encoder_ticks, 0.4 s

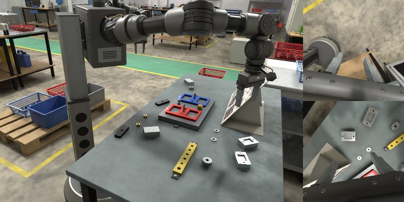R joints 123 65 -136 65 -82 19 -11, 459 -674 1052, 0 1 -100, -99 -11 0, 88. L joints 117 57 -129 111 -70 8 48, 459 430 1001, 0 0 -100, 100 -5 0, 55. Torso joints 790. Base. Camera -235 -1216 1422, 40 81 -44, 90 -43 3
3447,2783,499,2784,1120,2267,1928,88,3379,2696,577,3311,1252,2136,2590,55,790,0,0,2048

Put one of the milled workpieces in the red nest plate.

3300,2707,490,2537,1174,2374,1958,87,3380,2696,577,3312,1251,2136,2591,56,790,0,0,2048
